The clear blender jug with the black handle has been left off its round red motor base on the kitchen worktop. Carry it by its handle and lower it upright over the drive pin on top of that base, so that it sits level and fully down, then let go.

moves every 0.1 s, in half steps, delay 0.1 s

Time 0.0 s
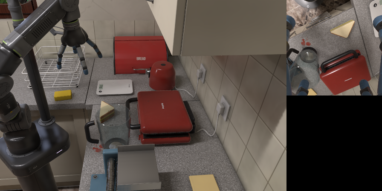C534 R436603467504599515590490542150t500414647i586500647m500586647r414500647e376597412

hold
R502500499502502499500t500506500i494500500m500494500r506500500
R504502495504506495500t500512500i489500500m500489500r511500500
R508504490509512492500t500511500i489500500m500489500r511500500
R513506483515518486500t500509499i491500499m500491499r509500499
R519510477522528479500t500505502i488500502m500488502r512500502
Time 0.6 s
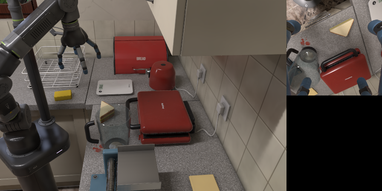C534 R437604466507598517591487539135t500425647i576500647m500576647r424500647e375597410

R523514469529536470500t500496500i499500500m500499500r501500500e452542426
R526518465530542465500t500499500i501500500m500501500r499500500e452558412
R527518464531546459500t500501499i503500499m500503499r497500499e446566413
R527518464529548459500t500508501i488500501m500488501r512500501
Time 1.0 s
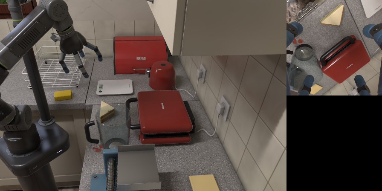C534 R441606462526593528593469518128t500426647i570500648m500570648r430500648e368603399

R527518464527548457500t500520501i469500499m500469499r531500499
R524516464525548456500t500500499i502500499m500502499r498500499
R523514465523550457500
R522510463521552459500
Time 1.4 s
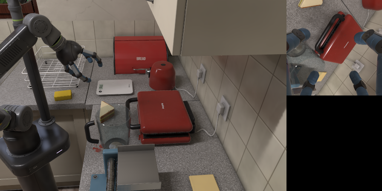C534 R447609456556577530583446485097t500440648i552500648m500552648r448500648e356613388

R522508463520554460500
R523508462520552460500
R524508459520552460500
R524510455521552459500
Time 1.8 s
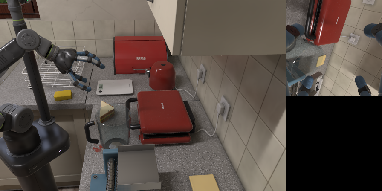C534 R451610449580557516558432454125t500429646i570500646m500570646r430500646e339617388

R523512453522550460500e415490548
R523518450523544462500e416486562
R521524447523536465500e425484565
R517526440523528465500e431492559
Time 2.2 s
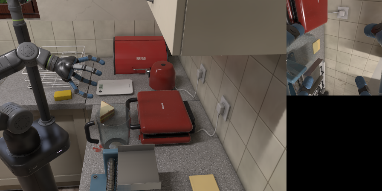C534 R456611441593536496524430433125t500429646i571500646m500571646r429500646e324616396

R512526432522520467500e445506541
R507520420523510469500e452528513
R502516412523502472500e458552486
R494520403524488471500e458588458
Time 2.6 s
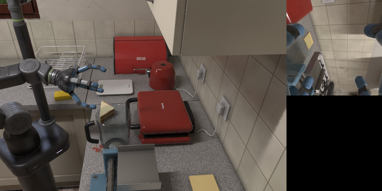C534 R459615429597518487501437422125t500429646i571500646m500571646r429500646e313616403

R487530402528474469500e454618449
R476544409532462468500e450634453
R471552426534456467500e454626472
R459560445536456471500e451570512
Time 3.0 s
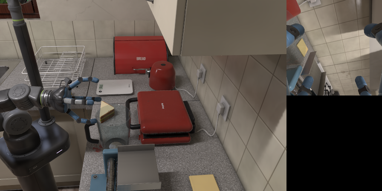C534 R457619413600501500501451413125t500429646i571500646m500571646r429500646e306633396

R448562462540460477500e453504550
R438576480541462498500e458434585
R433586494540464520500e477396599
R437590508534466536500e500380599
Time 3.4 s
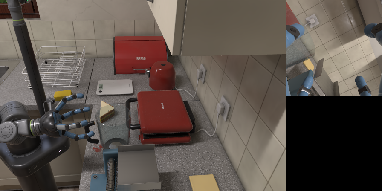C534 R449629406596485523518471406125t500429646i571500646m500571646r429500646e297640401

R444588516527468544500e517390581
R453578520520472544500e524420554
R463564520513476539500e520452528
R476546518506480529500e512476509
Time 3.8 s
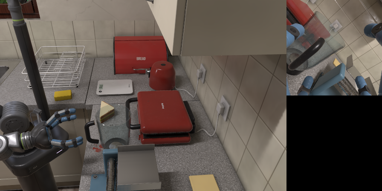C534 R438645408592500539539494408125t500429646i571500646m500571646r429500646e298622416

R484530512501484521500e508490497
R493516507e504498495
hold
R499502503
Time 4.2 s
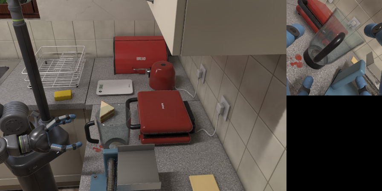C534 R434652410587511548548503412125t500429646i571500646m500571646r429500646e300619417

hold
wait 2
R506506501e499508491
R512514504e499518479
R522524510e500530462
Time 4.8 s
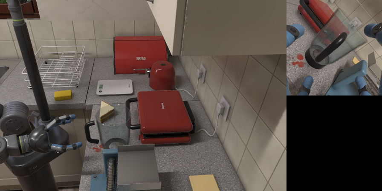C534 R434652411587512548548503413125t500429646i571500646m500571646r429500646e300620416

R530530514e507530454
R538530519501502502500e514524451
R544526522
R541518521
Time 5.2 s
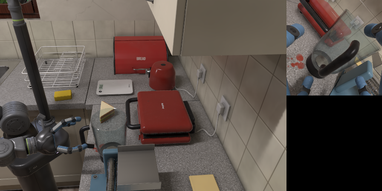C534 R439657413587512549549503413125t500429646i571500646m500571646r429500646e301625409

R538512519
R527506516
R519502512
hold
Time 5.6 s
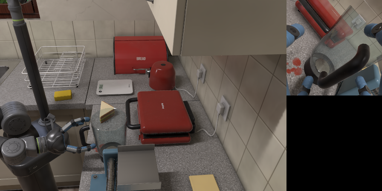C534 R446659416587512548548503412125t500429646i571500646m500571646r429500646e305626402

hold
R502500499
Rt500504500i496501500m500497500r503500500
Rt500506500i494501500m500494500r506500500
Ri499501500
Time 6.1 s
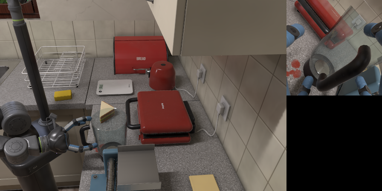C534 R447659417587512548548503412124t500430646i571499646m500570646r430500646e305627401

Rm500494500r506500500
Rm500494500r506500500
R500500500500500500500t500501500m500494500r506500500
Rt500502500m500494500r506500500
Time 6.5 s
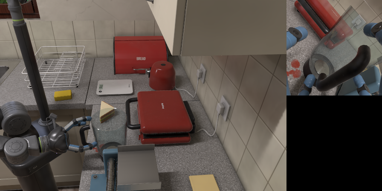C534 R447659417587512548548503412112t500435646i571499646m500563646r437500646e305627401

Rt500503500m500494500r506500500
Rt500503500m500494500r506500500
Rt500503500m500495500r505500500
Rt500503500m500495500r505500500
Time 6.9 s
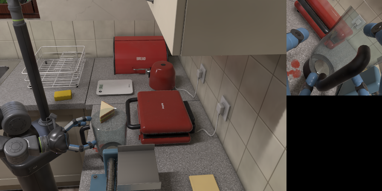C534 R447659417587512548548503412102t500438646i570499646m500556646r444500646e305627401

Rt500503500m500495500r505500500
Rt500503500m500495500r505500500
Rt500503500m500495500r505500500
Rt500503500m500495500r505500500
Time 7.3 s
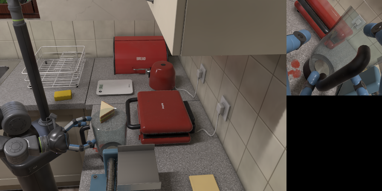C534 R447659417587512548548503412093t500441646i570499646m500551646r449500646e305627401

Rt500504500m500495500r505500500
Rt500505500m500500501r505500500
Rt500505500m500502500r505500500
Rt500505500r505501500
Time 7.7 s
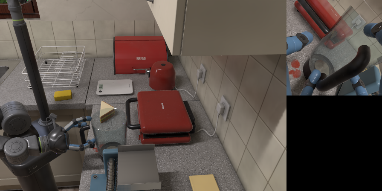C534 R447659417587512548548503412085t500446646i570499646m500546646r454499646e305627401

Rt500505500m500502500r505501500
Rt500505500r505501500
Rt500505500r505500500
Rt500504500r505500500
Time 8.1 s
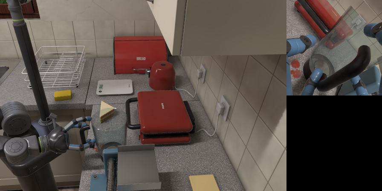C534 R447659417587512548548503412081t500452646i570499646m500549646r458500647e305627401

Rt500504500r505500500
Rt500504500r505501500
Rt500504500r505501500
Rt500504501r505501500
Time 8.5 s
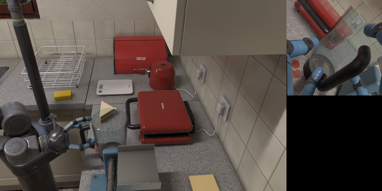C534 R447659417587512548548503412076t500457646i570500646m500549647r463499647e305627401

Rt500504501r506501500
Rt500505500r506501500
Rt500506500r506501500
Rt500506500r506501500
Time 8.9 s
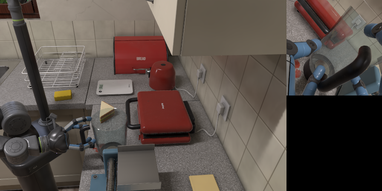C534 R447659417587512548548503412071t500462647i570500646m500549647r467499647e305627401

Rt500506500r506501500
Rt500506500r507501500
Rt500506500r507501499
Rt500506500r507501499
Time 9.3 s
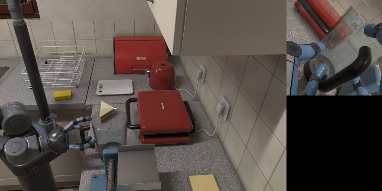C534 R447659417587512548548503412063t500470647i570500646m500549647r473499647e305627401

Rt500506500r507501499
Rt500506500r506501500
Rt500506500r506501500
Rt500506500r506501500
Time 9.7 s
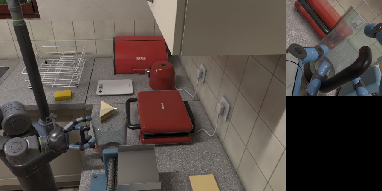C534 R447659417587512548548503412056t500477647i570500646m500549647r479499647e305627401

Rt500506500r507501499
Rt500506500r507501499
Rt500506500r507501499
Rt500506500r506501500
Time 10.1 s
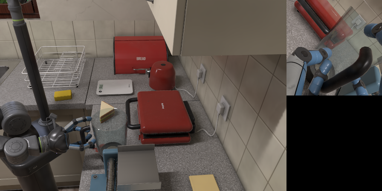C534 R447659417587512548548503412049t500484647i570500646m500549647r485499647e305627401

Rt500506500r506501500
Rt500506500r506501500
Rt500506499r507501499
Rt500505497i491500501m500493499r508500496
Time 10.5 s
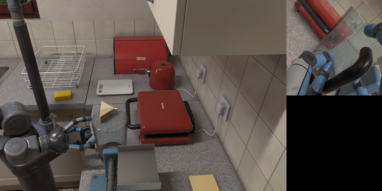C534 R447659417587512548548503412042t500491648i570500646m500549647r490500648e305627401

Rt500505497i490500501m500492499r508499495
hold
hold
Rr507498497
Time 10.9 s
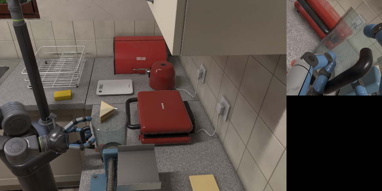C534 R447659417587512548548503412033t500493647i569500646m500542646r492502647e305627401

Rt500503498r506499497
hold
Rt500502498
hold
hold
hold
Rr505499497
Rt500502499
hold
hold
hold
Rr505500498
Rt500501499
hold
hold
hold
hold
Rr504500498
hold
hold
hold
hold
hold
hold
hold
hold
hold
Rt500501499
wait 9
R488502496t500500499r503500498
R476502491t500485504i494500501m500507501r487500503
